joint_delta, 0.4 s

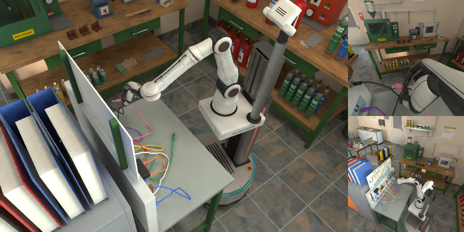R joints 1 12 114 -80 60 143, 651 -185 203, 57 -16 -81, -28 -96 0, 0, tips 27 56 155, 30 75 157, 9 64 89, -14 61 79, -31 60 72. Torso joints 540. Base. Camera 831 953 1409, -26 -58 -77, -92 39 1

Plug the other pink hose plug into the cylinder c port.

R541497512469308493500t500516491i499485491m500500500r500500500l501500500 B500500500
